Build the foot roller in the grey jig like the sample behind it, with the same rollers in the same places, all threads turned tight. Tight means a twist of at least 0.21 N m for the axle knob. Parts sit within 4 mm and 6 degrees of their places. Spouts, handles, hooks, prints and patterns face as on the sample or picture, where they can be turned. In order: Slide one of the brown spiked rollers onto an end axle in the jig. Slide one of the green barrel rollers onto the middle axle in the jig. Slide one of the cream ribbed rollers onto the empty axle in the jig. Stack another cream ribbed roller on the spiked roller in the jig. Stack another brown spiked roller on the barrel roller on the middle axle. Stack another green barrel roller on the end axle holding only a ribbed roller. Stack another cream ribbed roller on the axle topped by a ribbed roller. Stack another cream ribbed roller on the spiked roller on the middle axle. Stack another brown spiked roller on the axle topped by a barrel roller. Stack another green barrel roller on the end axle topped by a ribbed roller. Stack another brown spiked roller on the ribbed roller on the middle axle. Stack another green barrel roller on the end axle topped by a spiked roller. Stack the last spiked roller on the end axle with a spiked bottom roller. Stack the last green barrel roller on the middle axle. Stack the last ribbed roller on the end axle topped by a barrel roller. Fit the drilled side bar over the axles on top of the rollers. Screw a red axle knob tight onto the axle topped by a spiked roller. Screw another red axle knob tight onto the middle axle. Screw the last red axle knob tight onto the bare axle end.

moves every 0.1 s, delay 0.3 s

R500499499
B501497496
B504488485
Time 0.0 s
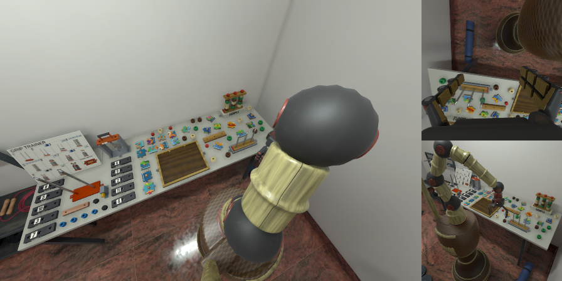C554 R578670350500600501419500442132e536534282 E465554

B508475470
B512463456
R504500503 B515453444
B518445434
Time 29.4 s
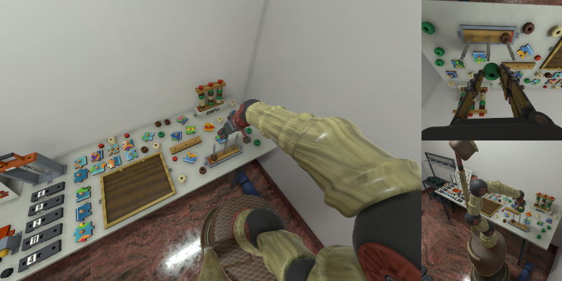C556 R519644360478590537414500449041e545533243 E491556

hold
hold
hold
hold
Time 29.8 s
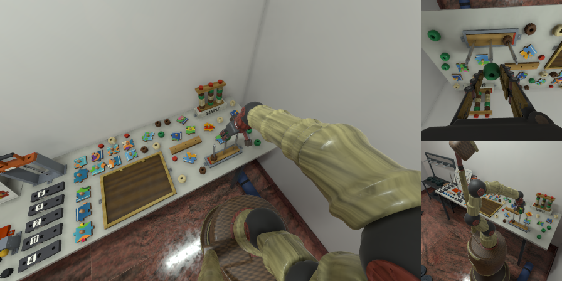C556 R521644358481591538411500454041e546533241 E491556

R500506501
R499514503
R499518503
R500518500
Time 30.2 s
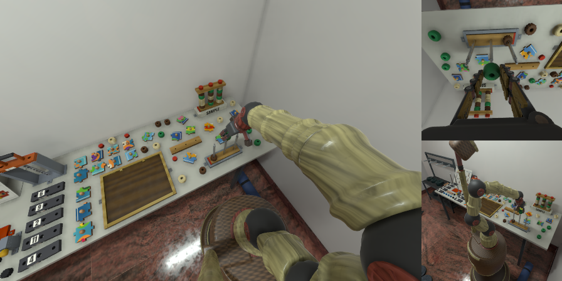C556 R521644358481590538411501454041e546533241 E491556

R501517498
R501518498
R501525499
R501534500
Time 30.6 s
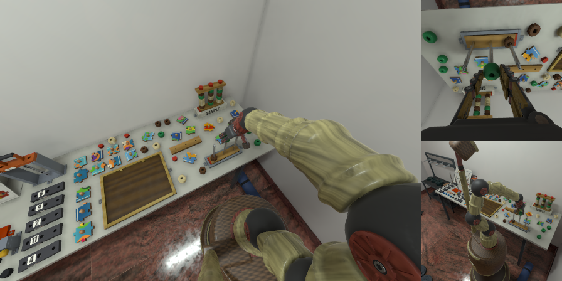C556 R521652359481591538411500454041e545533246 E491556

R501543500
R501546499
R501549498
R501547498
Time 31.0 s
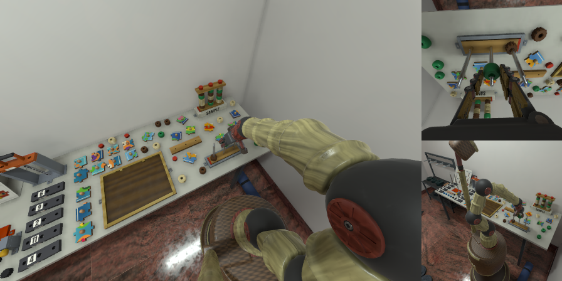C556 R521665360481591538411500454041e544535253 E491556

R501538499
R500527499500500500519
R500516500
R500509500
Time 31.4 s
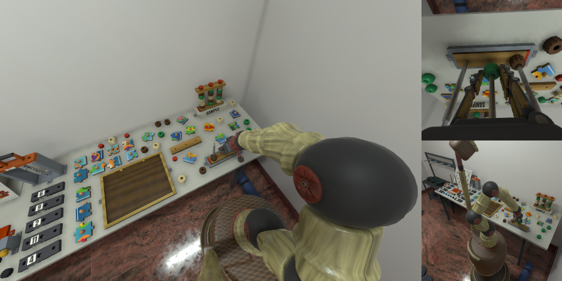C556 R521686359481591538411500454041e543543264 E491556

hold
hold
hold
hold
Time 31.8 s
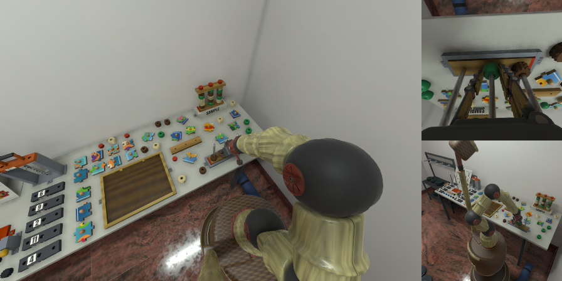C556 R521692360481591538411501454041e542548268 E491556

hold
hold
hold
R501486499
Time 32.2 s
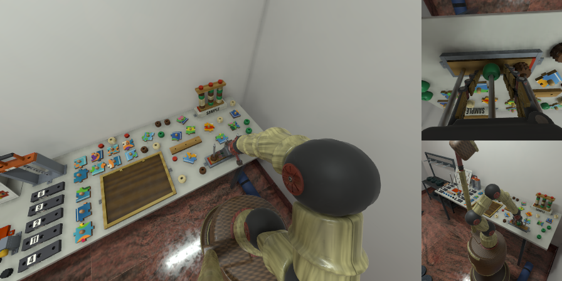C556 R521692359481591538411501454060e542549268 E491556

R503472496
R509463484
R513465472
R507472465500498500500
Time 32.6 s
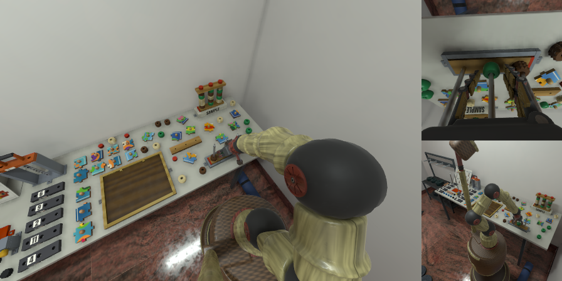C556 R521689359481591538411501454060e542548267 E491556

R494482465499494500500
R477493471499489500500
R464499477499484500500
R455503480499481500500
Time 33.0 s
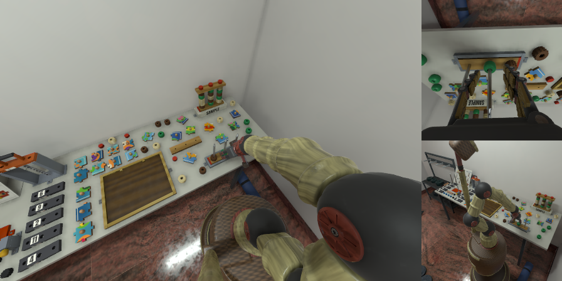C556 R523676348480590538412501452060e544540251 E491556

R451503480499481501500
R449503478499481501500
R449502478500481501500
R449502478500480501500
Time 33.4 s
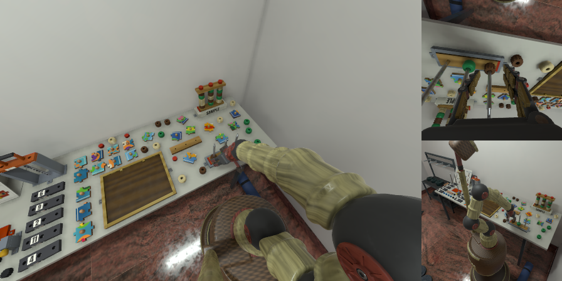C556 R508676339473591532425501434060e546540245 E491556

R449503478499480502500
R449503478499481502500
R450502479499481501500
R454502480499482501500
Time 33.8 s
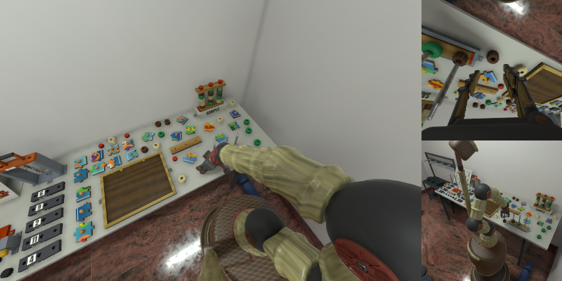C556 R487678330466591524445501416060e546541250 E491556

R459502482499484502500
R470501486500488502500
R481499490500492501500
R489498495500495501500
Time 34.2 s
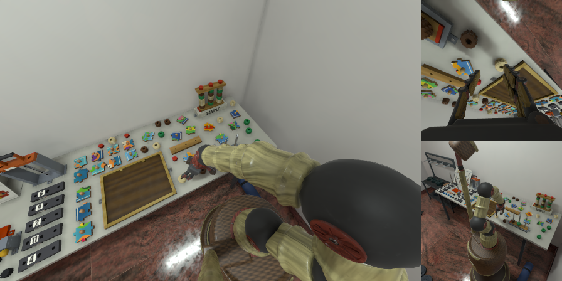C556 R467680322461591514468501405060e542543256 E491556

R494499497
hold
hold
hold
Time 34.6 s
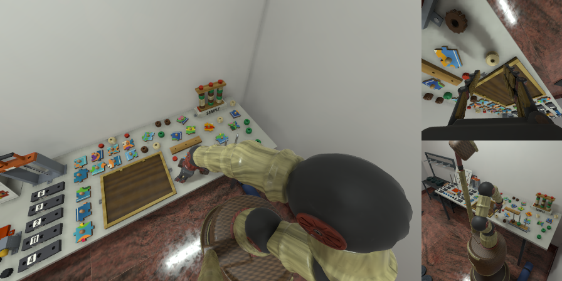C556 R459680319459591510478500402060e539544259 E491556

R500509499
R499520498
R498529498500499501500
R498531498500499501500
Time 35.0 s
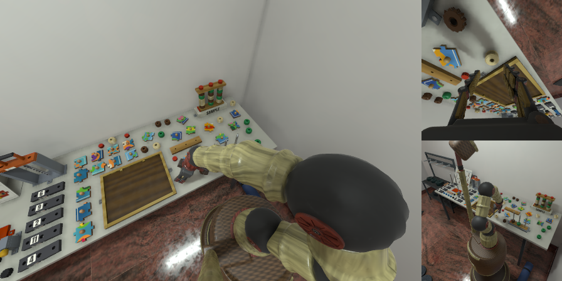C556 R459681319459591509478500402060e539545259 E491556

R500526498
R501517499500500500474
R501508499
R501504499
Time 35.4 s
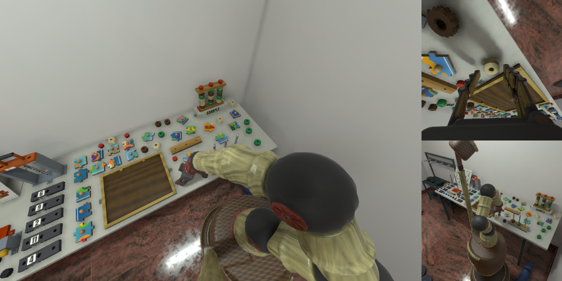C556 R458693319459591508479500402060e535551263 E491556

R501501499
hold
hold
hold
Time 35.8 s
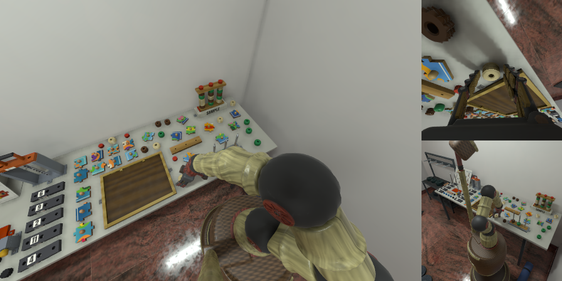C556 R458697318459591508479500402060e533554265 E491556

hold
hold
R501486500
R503471501
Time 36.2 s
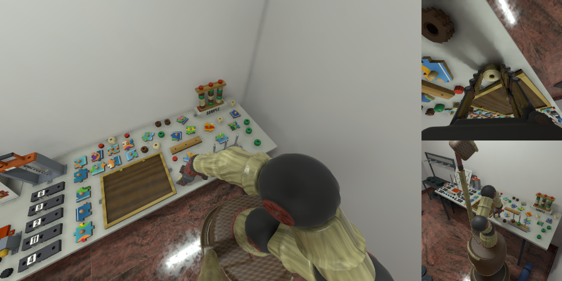C556 R458698318459591508479500402043e533555265 E491556

R508457504
R514452507500501500500
R520453512500506500500
R526458515500512500500
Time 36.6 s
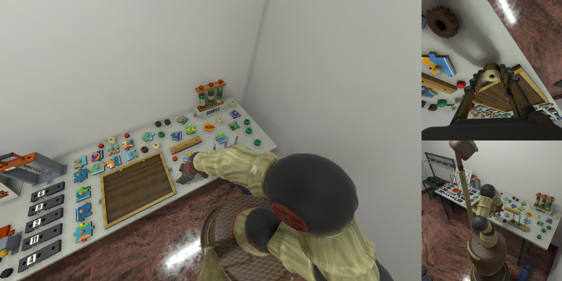C556 R458690319458591509479500402042e535551263 E491556

R530460518500514499500
R533460519500514499500
R535460521500513499500
R536462521500513499500
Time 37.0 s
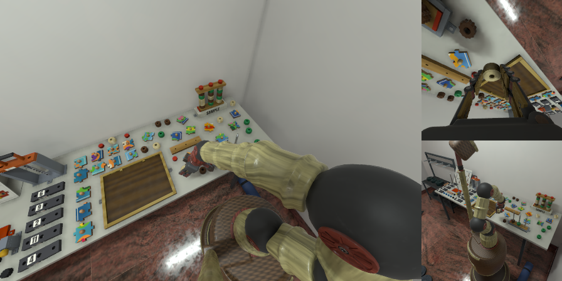C556 R467672324459590513469500405042e544542255 E491556

R537463522500513499500
R539466523500514499500
R541470524500515499500
R543473525500516499500
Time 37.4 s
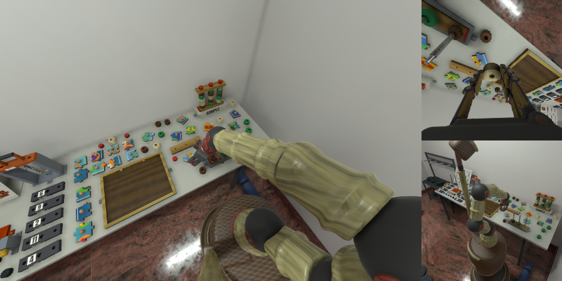C556 R481656333462590520452499412042e550538244 E491556

R545478526500515499500
R547483527500513499500
R548489528500513499500
R549494528500513499500
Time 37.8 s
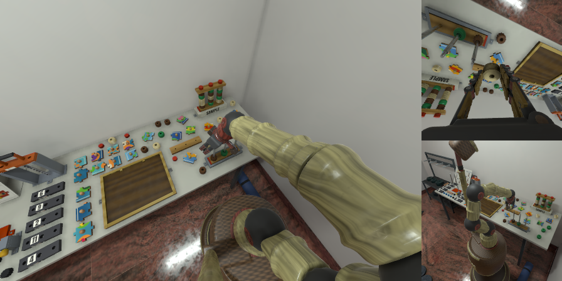C556 R497645343467590527435499424042e551536237 E491556

R549499528501513499500
R549502528501513499500
R546505525500512499500
R541506523500511499500
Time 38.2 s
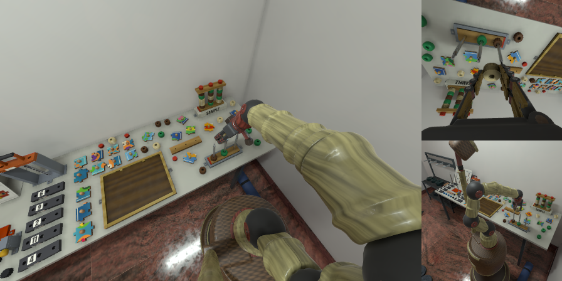C556 R516641354472591532423499437042e546535238 E491556

R530505517501508499500
R520502510501506499500
R512500504
R507499502500502499500
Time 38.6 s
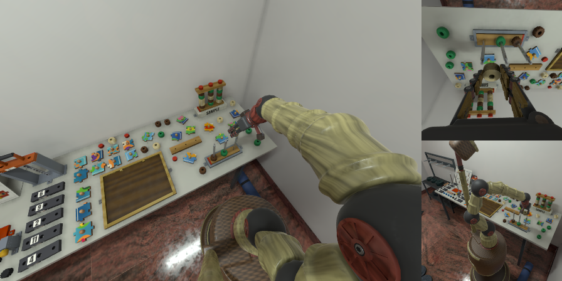C556 R534644365478591536414499450042e544534246 E491556

hold
hold
hold
hold
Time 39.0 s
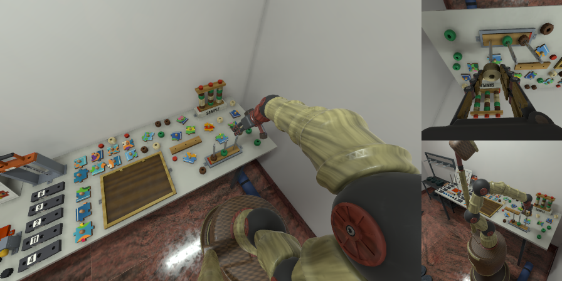C556 R538644367480591537412500453042e543534249 E491556

hold
R501506500
R500514501
R500519501
R501518500
R501517498
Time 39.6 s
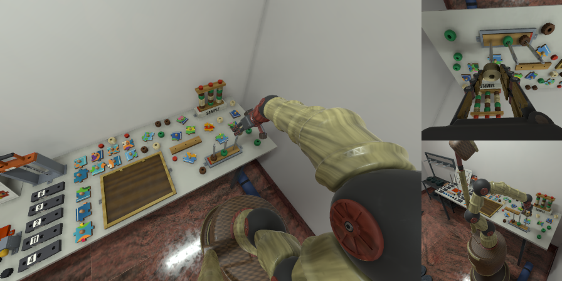C556 R538646367480591537412500453042e544534250 E491556

R501518498
R501526498
R501534500
R500543499
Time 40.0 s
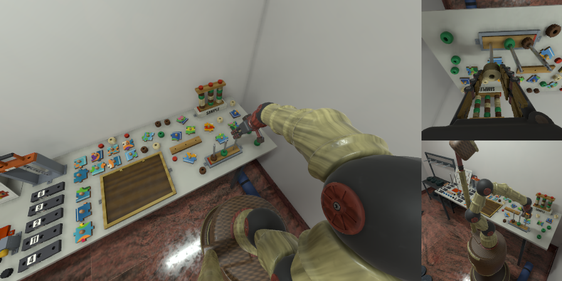C556 R538654368480591537412500453042e544536254 E491556

R500546499
R501548498
R501547498
R501539498
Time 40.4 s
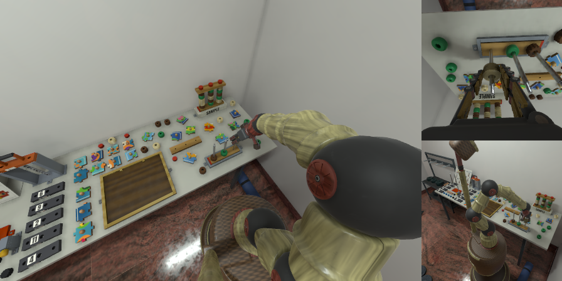C556 R537670368480591537412500453042e545539262 E491556

R501528499501500500518
R501515499
R500508499
hold
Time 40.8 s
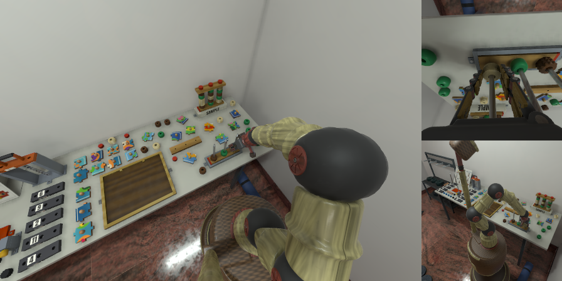C556 R538689367480591537412500453042e545547272 E491556

hold
hold
hold
hold
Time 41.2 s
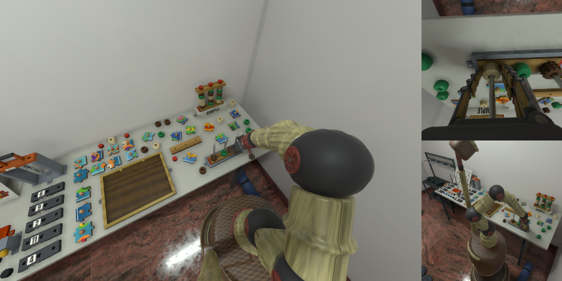C556 R538692368480591537412500453058e546551274 E491556

hold
R501485499
R501469499
R501453500
R500446499
R500441500
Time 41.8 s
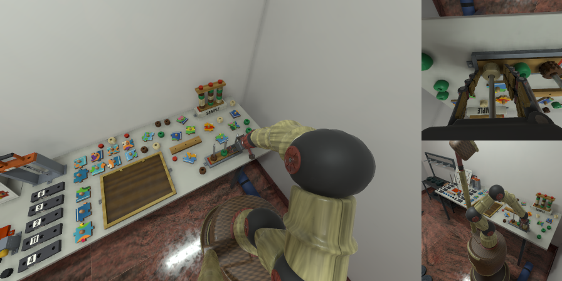C556 R538691367480591537412500453060e546549273 E491556

R500441501
R500442505
R498447512
R493471528
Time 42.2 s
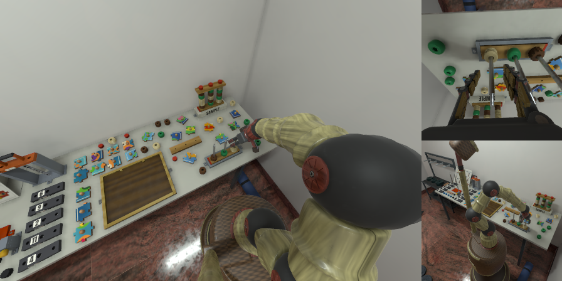C556 R538670367480590538412500453060e545539262 E491556

R488499542
R485519550
R485523551
R485523549
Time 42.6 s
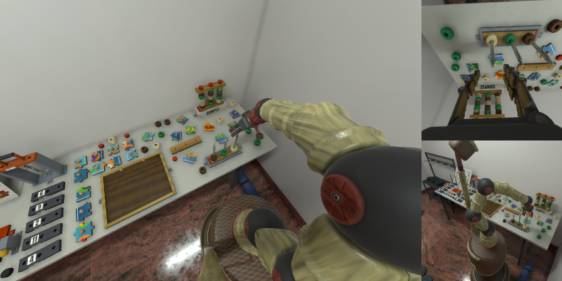C556 R536650374481590538412501453060e544535259 E491556

R485523548
R485524548
R486525549
R486524549
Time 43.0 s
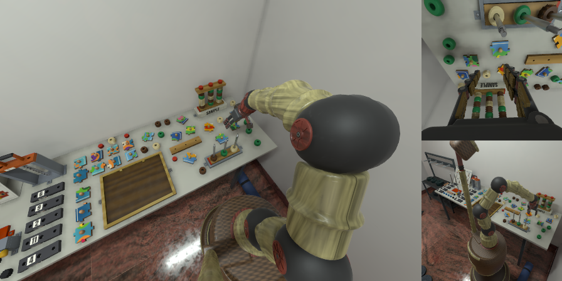C557 R530660393481591536412500453060e544539281 E491556

R485524549
R486522546
R487520542
R491515532
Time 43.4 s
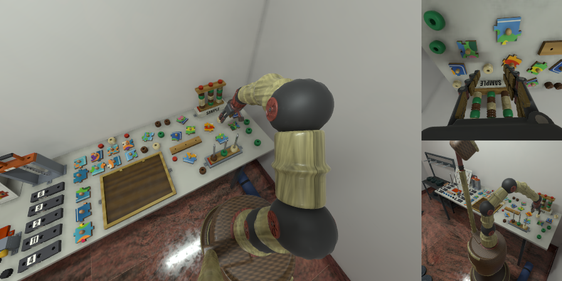C557 R524670414480591536412500453060e541548303 E491556

R494509521
R497503511502501501500
R499501505
hold
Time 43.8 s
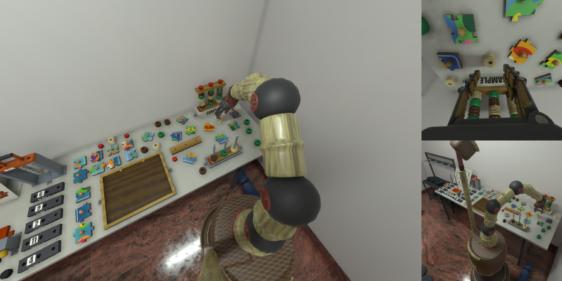C557 R518679430480591536412500453060e539558318 E491556

hold
hold
R501509499
R501519499
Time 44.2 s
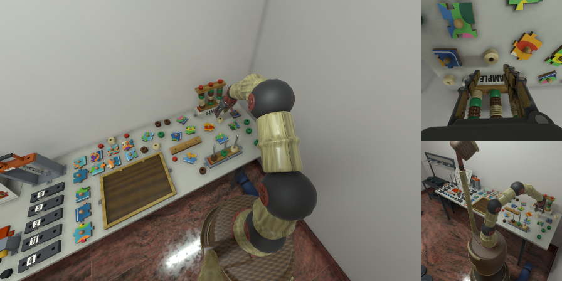C557 R517681434480590538411500454060e538560321 E491556

R501529499
R500530500500500500500
R500525499
R501516499500500500474
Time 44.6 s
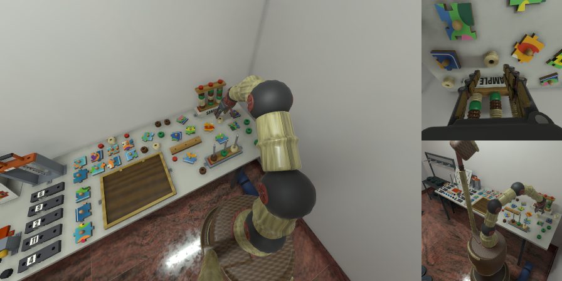C557 R517685434480591537411500454060e538562323 E491556

R501507499501500500500
R501505498
hold
hold
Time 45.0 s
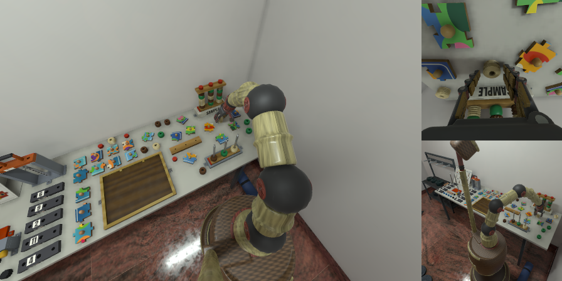C557 R517696434480591537411499454060e538567326 E491556

hold
hold
hold
hold
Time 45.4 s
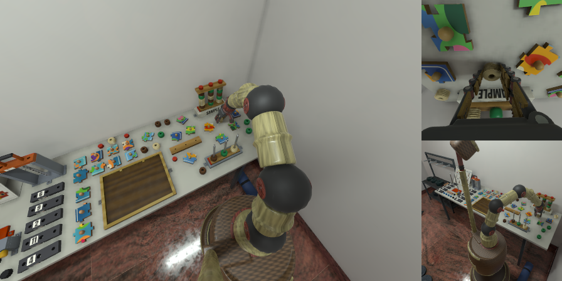C557 R517697434480590538411500454043e538568327 E491556

R500484499
R500469496
R499454487
R497451476
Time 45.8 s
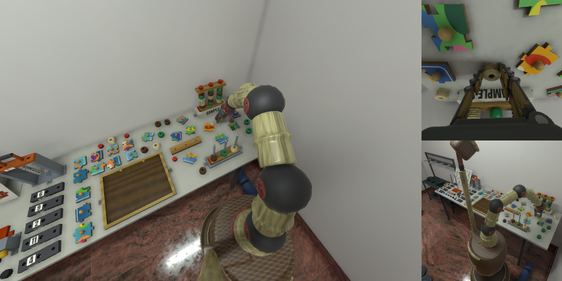C557 R517697434480591538411500454042e538568327 E491556

R495454464
R494462456
R493468451
R493469450
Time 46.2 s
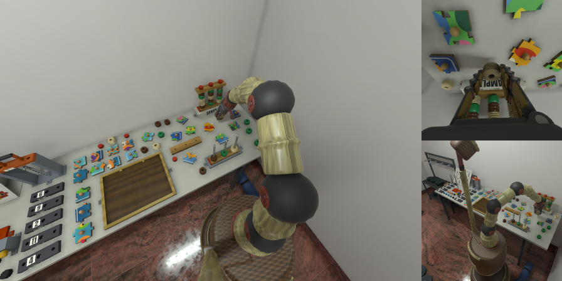C557 R517682429480590538411500454042e538558317 E491556

R493469449
R493469449
R493469449
R493469450
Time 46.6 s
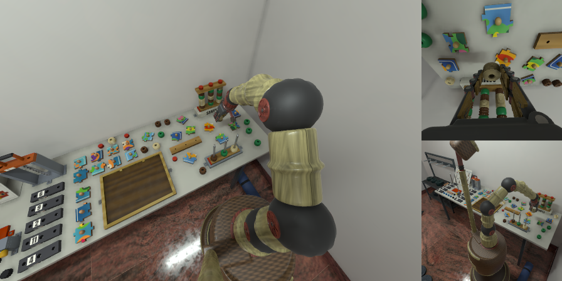C557 R514668410480590539411500454042e538545298 E491556

R493469449
R494470449
R493474447
R493479446
